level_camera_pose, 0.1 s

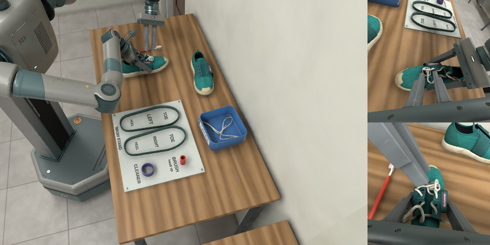R -186 1080 1107, 54 82 21, 35 1 -94, 79. L -167 1001 1139, -8 77 -63, -88 -35 -32, 23. Base. Camera 1114, 1 83 56, 100 -1 0
R454770527554582521535501406079 L458750535492577437412465468023 B500500500

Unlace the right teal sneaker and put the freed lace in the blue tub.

R454770527554582520535500406070 L455754536491578438412464468023
